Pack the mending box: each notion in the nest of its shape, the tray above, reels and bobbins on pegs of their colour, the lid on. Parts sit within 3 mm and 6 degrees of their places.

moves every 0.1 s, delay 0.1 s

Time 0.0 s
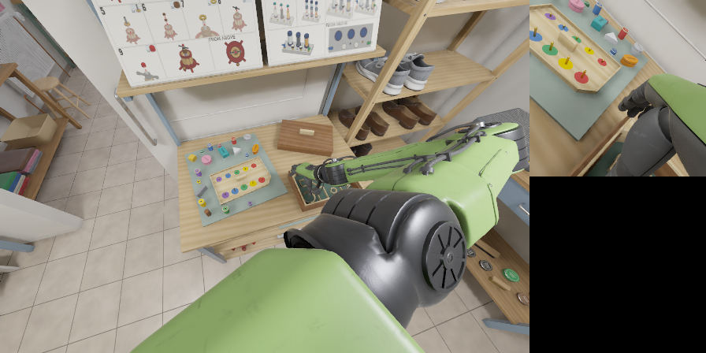C558 R538664342500600500442500581096t515488623i521606624m504606625r487607622e602565302

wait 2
Ri501500500r500489501
Ri502500500m501500500r500458494
Rm502500500r502436467
Rm502500500r503448447
Ri501500500r502477456
Rr501496478
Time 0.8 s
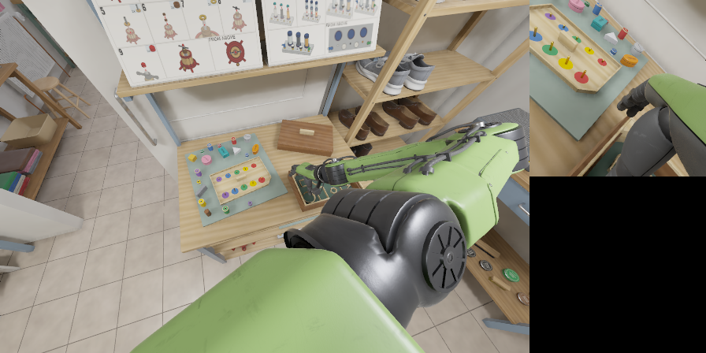C558 R538664342500600500442500581096t515488623i523606624m506606625r489543592e602565302

Rr500499493
Rt500501500i500499500m500499500r500500495
R500499502501502500500t500509501i500488501m500491500
R501498506503505500500t500511501i500485501m500488500
R501496510504509499500t500515501i500487500m500488500
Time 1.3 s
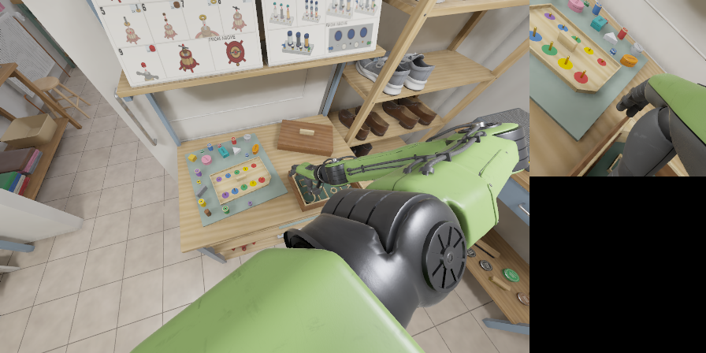C558 R538664342500600500442500582096t515490624i524602625m506604625r490540567e603566302

R502494513505512499500t500512500i500490500m500488500
R502493515506515499500t500506500i500495500m500490500
R502493517507517500500t500505500i500496500m500495500
R503493517507518500500t500504500i500499500m501500500
R503493516506518500500t500510500i500496500m500498500r500500499
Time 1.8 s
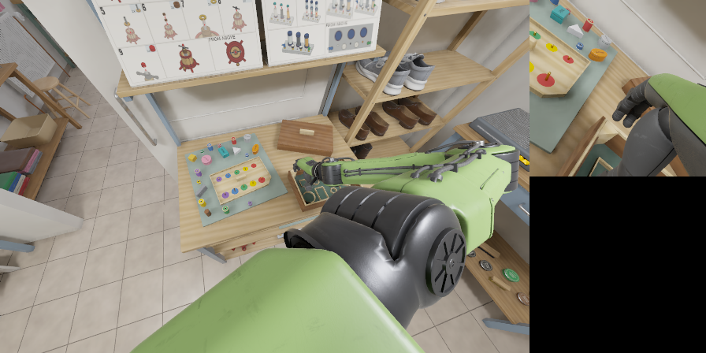C558 R539661349502600510462492592065t515506624i524586625m506586625r490540566e604574296

R502493516505518500500t500501500i500499500m500499500r501500500
R502493517505519500500t500507500i500496500m500495500r500500499
R502493518504519499500t500497500i500501500m500499500r500500501
R501492518503519499500
R501492519502519499500
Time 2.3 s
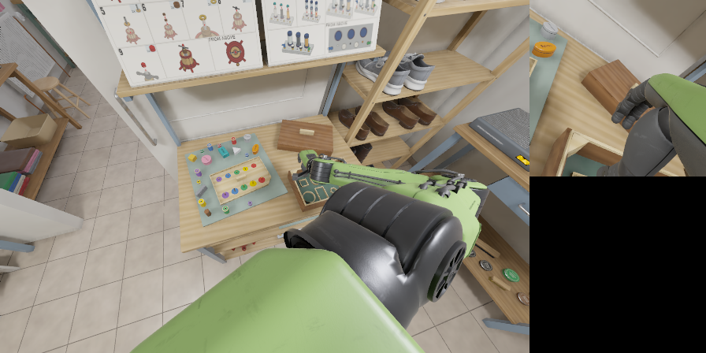C558 R541657358507598516495484599054t515513624i523582625m506584625r490540566e599591288

R502492519501519499500
R503492520499519499500t500499500
R503491521498519499500
R503490522497518499500
R504490523497518499500
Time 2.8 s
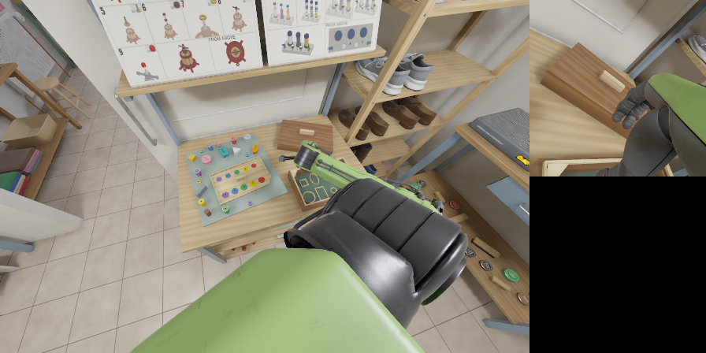C558 R542654368514598512529484594060t515510624i524584625m506584625r490540566e586607290

R505489526496519500500
R506488529496519500500
R507485535496517501500
R508482542496516501500
R509480545496512502500
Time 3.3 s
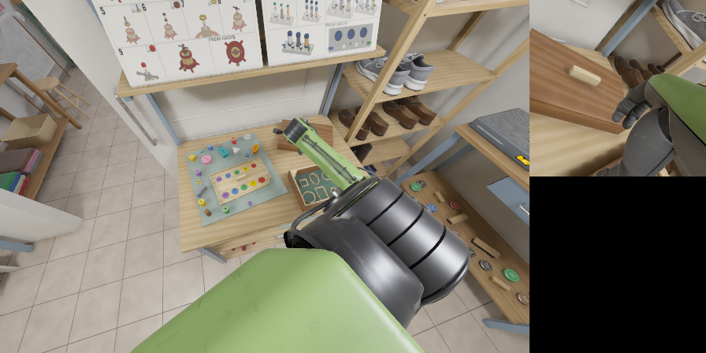C558 R544648382515599500558491581060t515509624i524584625m506584625r490540566e569612303

R509482543498507502500
R509484539500503502500
R509485533501500502500
R507489522
R504494510
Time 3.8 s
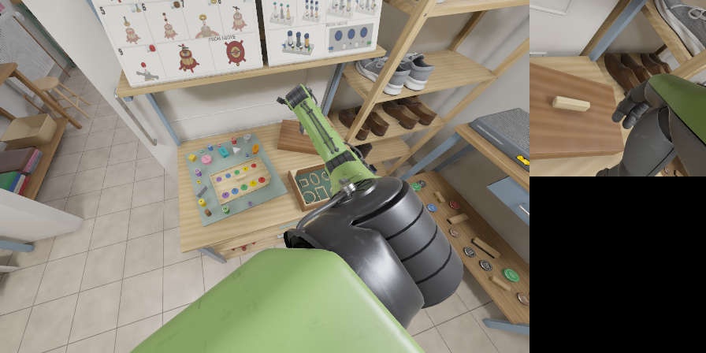C558 R548639403511599494568497573060t515509624i524584625m506584625r490540566e556605320

R501498502502500500500
R500500499
hold
R500500500500500500500
R500501500
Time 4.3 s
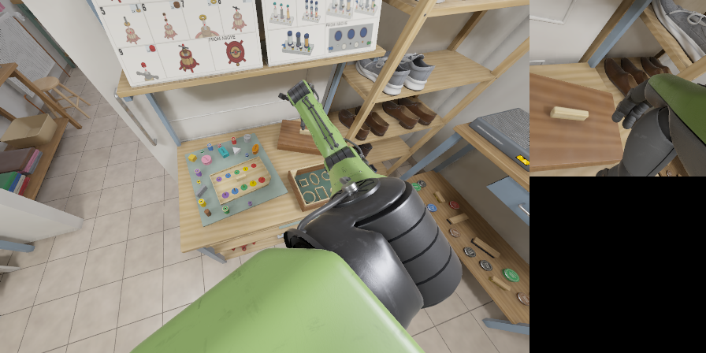C558 R549638406510599496568496573060t515509624i524584625m506584625r490540566e556603321

R499507500e500507500
R499515499e500516500
R500523500e500522500
R500527501e500523499
R500527500e500523499
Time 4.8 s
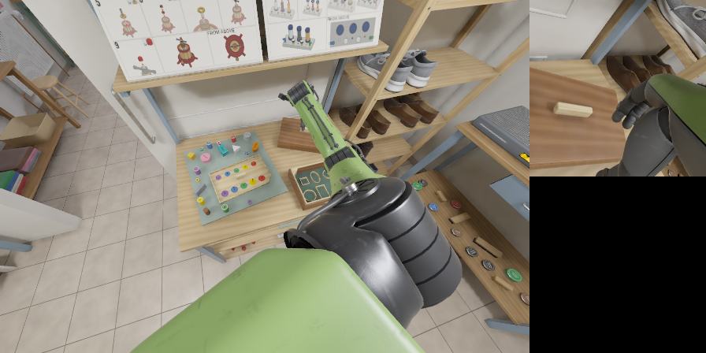C558 R549639406510599495568496573060t515509624i524584625m506584625r490540566e556604321

R499523499e500522500
R499521500e500522500
R500522500e500522500
R500521500e500521500
R500520500e500521500
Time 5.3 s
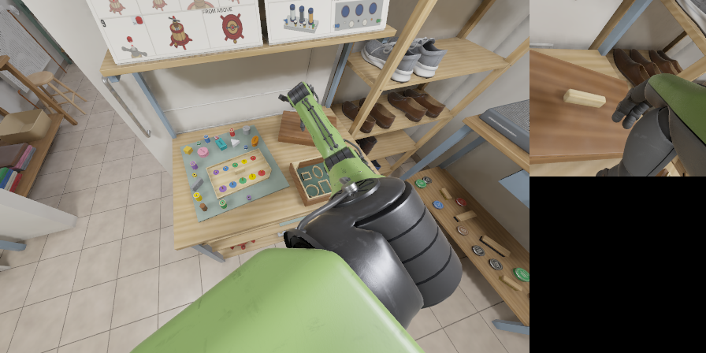C558 R549640406510599495568497573060t515509624i524584625m506584625r490540566e555604321

R500521500e500522500
R500521500e500522500
R499516500e500520501
R499508500e500512501
hold
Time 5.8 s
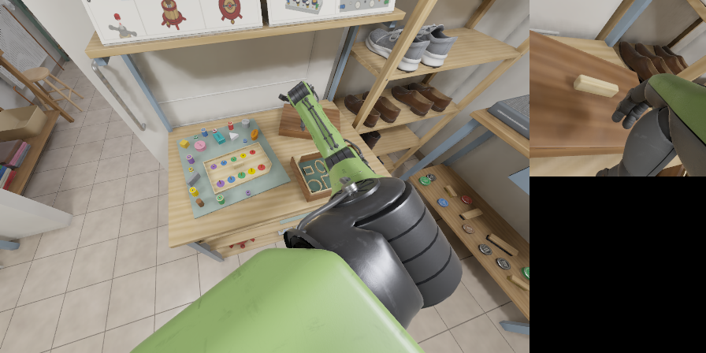C558 R549639405510599495568497573060t515509624i524584625m506584625r490540566e556604321

hold
hold
hold
hold
B500500505
B500500517
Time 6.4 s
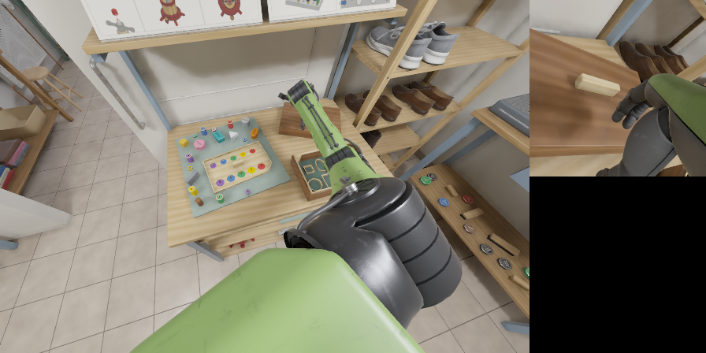C558 R549638406510599495568496573060t515509624i524584625m506584625r490540566e556603321

B500500533
R498500500 B500500549
B500500560
R498499500 B500500569
B500500573
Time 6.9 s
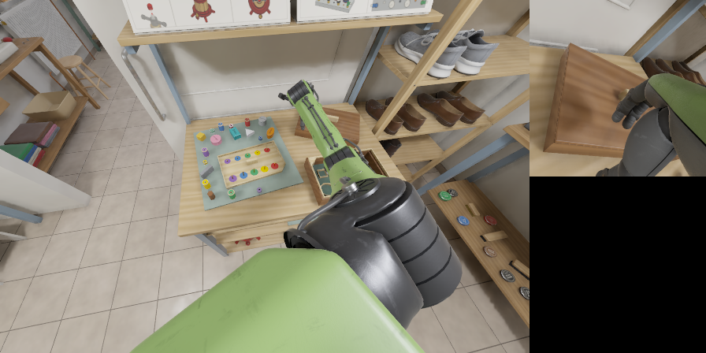C558 R549638406510599495568497573060t515509624i524584625m506584625r490540566e555603321

R499499500500499500500 B500500574
B500500570
R500500499500500500500 B500500564
B500500554
B500500541
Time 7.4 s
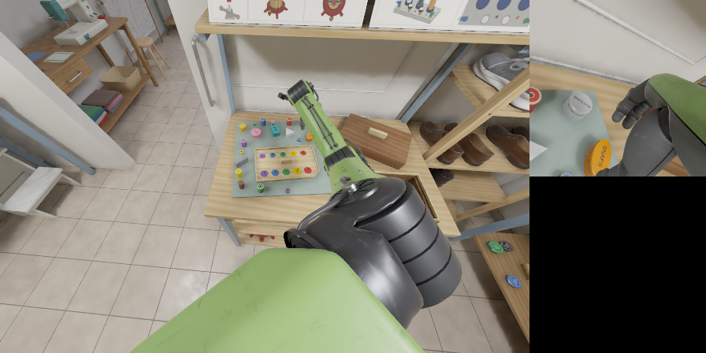C558 R549638405510599495567497574060t515509624i524584625m506584625r490540566e556603321

R501500500 B500500526
hold
R502500500
hold
R500500500500500500500
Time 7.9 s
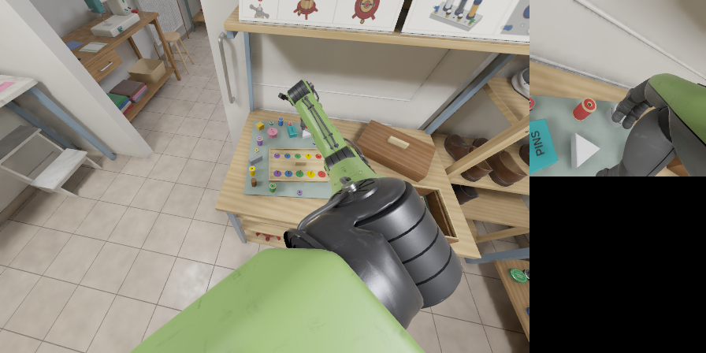C558 R549638405510599495568496574060t515509624i524584625m506584625r490540566e556603321

hold
hold
R500500500
hold
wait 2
R498507504500498501500
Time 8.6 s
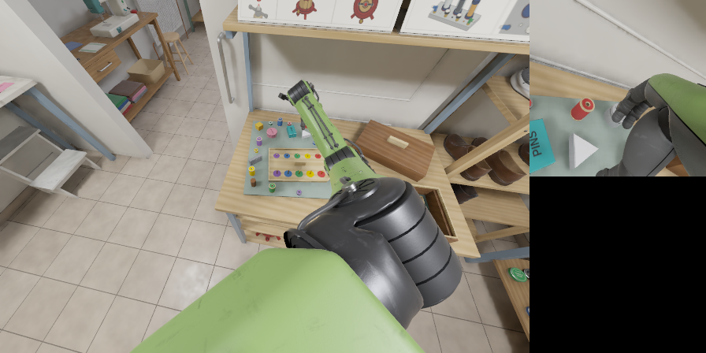C558 R549638406510599495568497574060t515509624i524584625m506584625r490540566e555603321

R497516507500496501500
R498525506499496501500
R500528502499498502500
R500527500500499502500
R500524499
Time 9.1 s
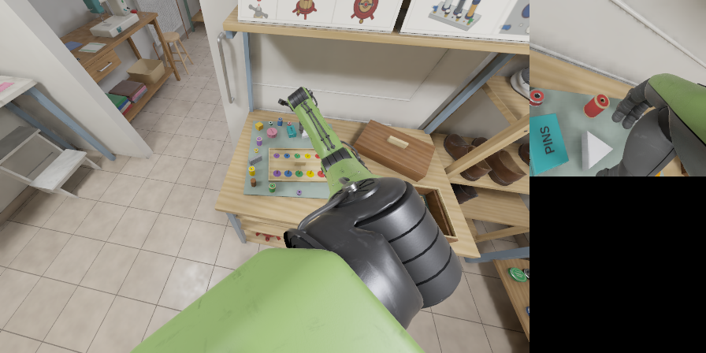C558 R549647408509599494564499577060t515509624i524584625m506584625r490540566e553605321

R500519500500499501500
R500514500500499501500
R500510500
R500508499
R500504500
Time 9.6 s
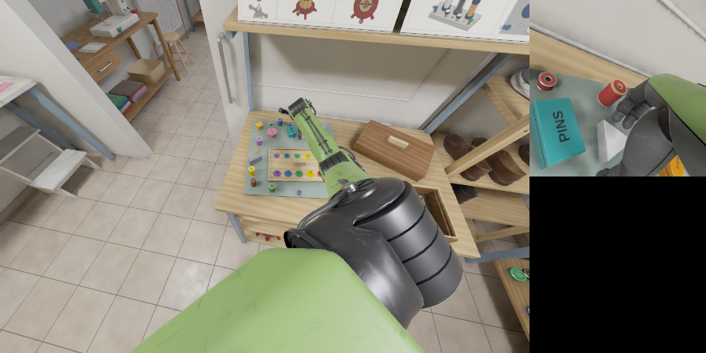C558 R548656408507600495563500578060t515509624i524584625m506584625r490540566e552607319

hold
hold
hold
Rt500505500i500495500m500495500
hold
Rt500505500i500495500m500495500
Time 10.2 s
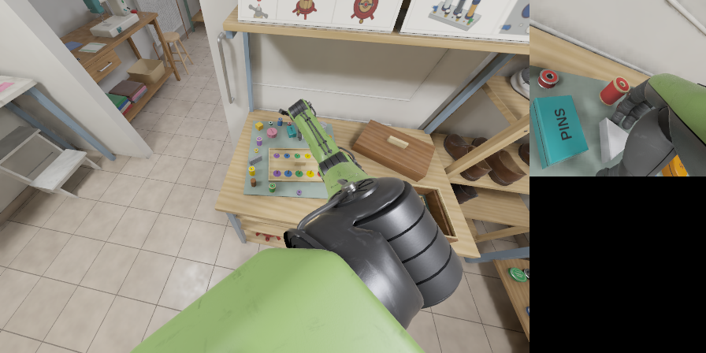C558 R548657408506600495563500578055t515511624i524582625m506582625r490540566e552607319

R500500500500500500500t500504500i500495500m500495500
Rt500504500i500495500m500495500
Rt500504500i500495500m500495500
Rt500504500i500495500m500495500
Rt500504500i500495500m500495500
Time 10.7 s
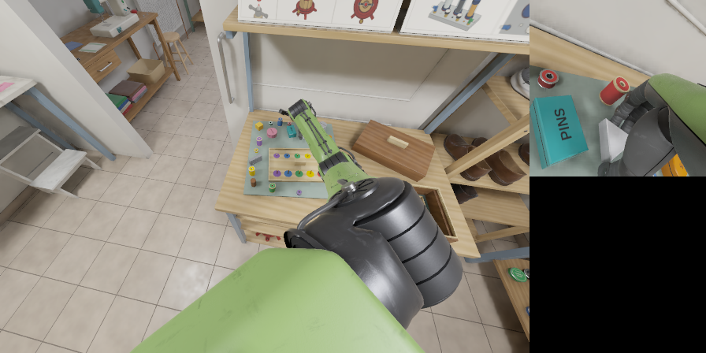C558 R549658408506600495563500578042t515518624i524574625m506575625r490540566e552607319

Rt500499500i500495500m500495500
Rt500503500i500499500m500499500r500500499
Rt501508499i500498500m500498499r500500498
Rt501514498i500497499m500497498r500500497
Rm500496498r500500497
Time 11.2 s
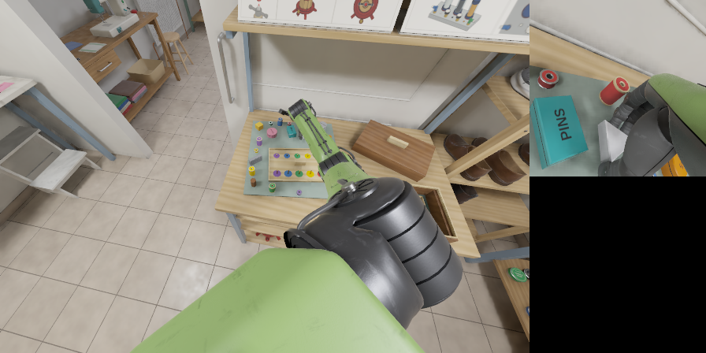C558 R549658408506600495563500578039t515518625i524572626m506572626r490540565e552607319

Rt501513497i499493498m500493498r500500497
Rt501512498r500500497
Rr500500497
Rr500500497
R499496499t500509499i500496500m500495499r500501497
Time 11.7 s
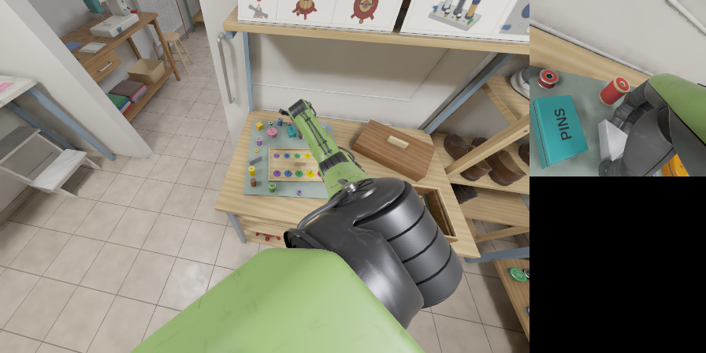C558 R549658408506600495563500578037t515519624i524571625m506572625r490540560e552607319

R499488500500500499500r500501497
R496480498501498498500
R491474496501494497500i499495499r500501498
R480475491500490497500
R467479486499486498500
